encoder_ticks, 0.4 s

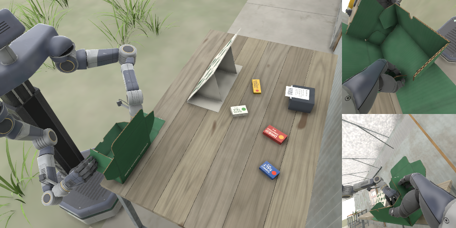R joints 88 -19 -41 86 98 -107 -50, 358 -105 908, 9 100 1, 72 -7 69, 77, tips 15 3 124, 21 92 126, 4 99 125, -12 97 121, -27 92 108. L joints 44 74 -94 90 84 -63 -48, 486 131 847, 17 24 -96, -3 97 24, 19, tips 23 -45 122, 21 -59 125, 3 -100 124, -13 -107 122, -28 -103 103. Torso joints 551. Base. Camera 1052 -436 1922, -35 54 -76, 89 45 -9
3050,1830,1577,3024,3167,835,1482,77,15,3,124,21,92,126,4,99,125,-12,97,121,-27,92,108,2549,2894,973,3074,3006,1335,1501,19,23,-45,122,21,-59,125,3,-100,124,-13,-107,122,-28,-103,103,551,0,0,2048

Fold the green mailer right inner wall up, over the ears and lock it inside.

2997,1857,1576,3014,3208,874,1454,27,17,44,118,20,74,126,5,84,125,-13,90,121,-28,92,108,2536,2893,964,3057,3000,1330,1501,4,22,-61,115,21,-49,122,4,-108,125,-13,-106,121,-28,-104,102,550,0,0,2048
